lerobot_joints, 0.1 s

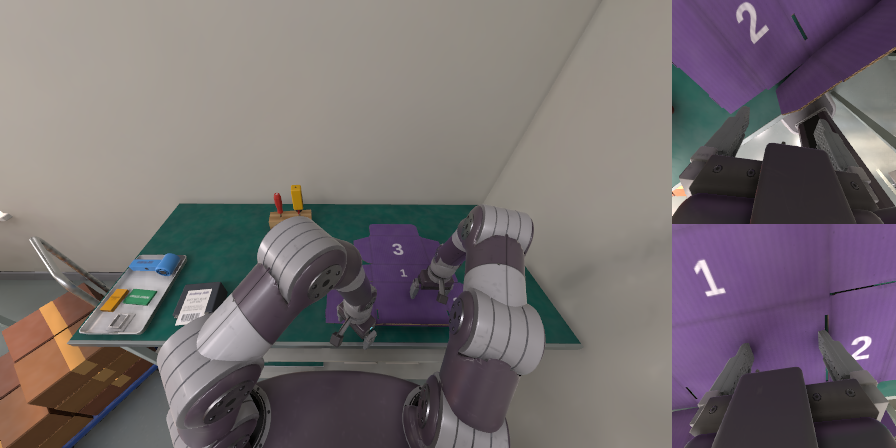R joints 20 38 24 95 0 23 -20, 428 -324 15, 1 0 -100, 0 -100 0, 94. L joints -47 20 29 110 0 20 -1, 281 -52 67, 1 -1 -100, -74 -67 0, 94. Torso joints 661. Base. Head 1 44. Camera 20 2 761, 72 1 -70, 1 -100 0
{"right_j1.pos": 20.2, "right_j2.pos": 37.9, "right_j3.pos": 24.0, "right_j4.pos": 95.1, "right_j5.pos": 0.3, "right_j6.pos": 22.5, "right_j7.pos": -20.3, "right_grip.pos": 100, "left_j1.pos": -47.4, "left_j2.pos": 20.0, "left_j3.pos": 29.0, "left_j4.pos": 110.4, "left_j5.pos": 0.3, "left_j6.pos": 19.8, "left_j7.pos": -0.7, "left_grip.pos": 100, "t1.pos": 660.8, "forward.pos": 0.0, "left.pos": 0.0, "turn_left.pos": 0.0, "pan.pos": 0.6, "tilt.pos": 44.2}

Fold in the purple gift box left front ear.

{"right_j1.pos": 20.1, "right_j2.pos": 38.9, "right_j3.pos": 24.6, "right_j4.pos": 94.8, "right_j5.pos": -0.3, "right_j6.pos": 21.1, "right_j7.pos": -19.8, "right_grip.pos": 100, "left_j1.pos": -45.2, "left_j2.pos": 26.0, "left_j3.pos": 30.9, "left_j4.pos": 106.7, "left_j5.pos": 0.3, "left_j6.pos": 16.3, "left_j7.pos": 2.3, "left_grip.pos": 100, "t1.pos": 660.2, "forward.pos": -0.1, "left.pos": 0.1, "turn_left.pos": 0.0, "pan.pos": 0.6, "tilt.pos": 44.2}
